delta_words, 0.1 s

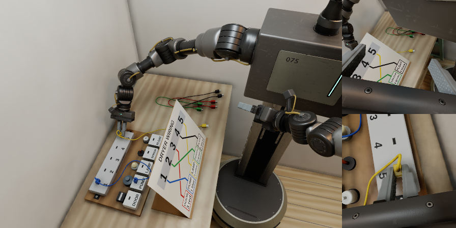R -310 979 706, -18 80 -58, -96 -1 29, 12. L 260 670 564, -42 50 76, 82 57 7, 110. Base. Camera 1058, -4 77 64, 100 6 0

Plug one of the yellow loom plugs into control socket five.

R down 4 near 2 tipaway 0 close 12 L left 1 near 1 tipaway 0 B500500500
